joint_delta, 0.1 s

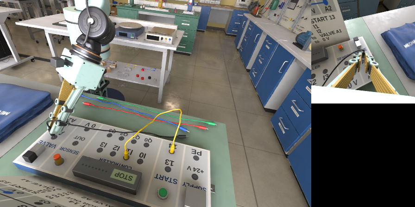R joints 55 60 89 -69 34 125, 430 -879 880, -28 -50 -82, -87 50 -1, 11. Torso joints 226. Camera 808 -1166 1279, -15 78 -61, 97 25 8

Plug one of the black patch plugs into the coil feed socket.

R500510497489497513489
